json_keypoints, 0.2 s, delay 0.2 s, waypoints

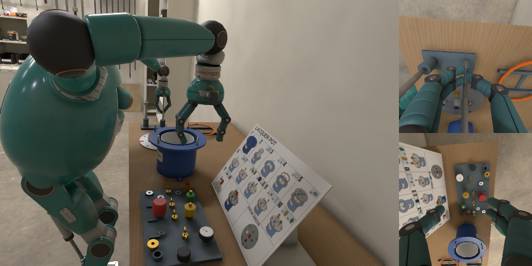R 364 -410 319, 1 -1 -100, -100 0 -1, 79, tips 0 -48 146, 12 48 147, -12 47 147. L 366 490 106, 1 -13 -99, 100 3 0, 0, tips 0 7 144, 12 -7 146, -12 -7 146. Base. Camera 198 -978 561, 25 90 -37, 97 -23 9
{"right": {"points": [363.5, -409.1, 439.5, 413.8, -409.9, 319.9, 315.2, -410.0, 319.1], "thumb": [0.0, -48.1, 145.9], "index": [11.5, 47.7, 146.6], "middle": [-11.5, 47.3, 146.7]}, "left": {"points": [365.3, 506.1, 224.6, 375.9, 490.4, 105.7, 356.0, 489.7, 105.6], "thumb": [0.0, 7.4, 144.5], "index": [11.5, -6.6, 146.4], "middle": [-11.5, -6.8, 146.3]}, "base": [0.0, 0.0, 0.000]}

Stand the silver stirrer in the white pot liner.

{"right": {"points": [364.1, -409.8, 439.1, 414.5, -410.4, 319.4, 315.0, -410.2, 318.8], "thumb": [0.0, -48.4, 145.9], "index": [11.5, 47.5, 147.5], "middle": [-11.5, 47.7, 146.7]}, "left": {"points": [366.6, 504.3, 295.1, 376.7, 489.1, 176.0, 356.7, 488.5, 176.1], "thumb": [0.0, -21.3, 125.9], "index": [11.5, 18.4, 132.4], "middle": [-11.5, 17.5, 133.2]}}
